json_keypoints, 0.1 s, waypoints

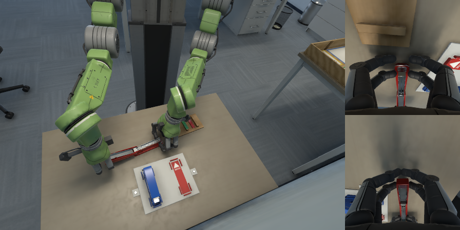R 530 -243 48, 0 2 -100, -94 -35 0, 0, tips 19 -9 141, 18 4 139, -18 19 145, -18 -19 146. L 452 -30 5, 9 -22 -97, 94 35 0, 23, tips 18 19 130, 18 -20 130, -18 -20 131, -18 20 131. Base. Camera 782 -106 669, -56 17 -81, 15 98 11
{"right": {"points": [530.2, -245.2, 168.5, 539.0, -239.9, 48.5, 520.3, -246.8, 48.5], "thumb": [18.5, -8.8, 140.9], "index": [18.4, 3.9, 139.2], "middle": [-18.4, 19.1, 145.4], "ring": [-18.4, -18.9, 145.5]}, "left": {"points": [441.2, -3.8, 121.8, 471.6, -22.2, 5.2, 431.5, -37.2, 5.0], "thumb": [18.4, 19.1, 130.3], "index": [18.4, -19.8, 130.3], "middle": [-18.4, -19.8, 130.5], "ring": [-18.4, 19.9, 130.6]}, "base": [0.0, 0.0, 0.000]}

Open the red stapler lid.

{"right": {"points": [530.3, -244.5, 167.6, 550.4, -234.9, 47.6, 509.0, -250.3, 47.6], "thumb": [18.5, -21.4, 145.3], "index": [18.4, 21.1, 145.7], "middle": [-18.4, 16.1, 145.4], "ring": [-18.4, -16.4, 145.5]}, "left": {"points": [440.8, -3.5, 118.4, 471.2, -20.3, 1.3, 429.1, -36.3, 1.4], "thumb": [18.4, 22.2, 130.3], "index": [18.4, -22.8, 130.3], "middle": [-18.4, -25.3, 132.6], "ring": [-18.4, 23.4, 131.6]}}
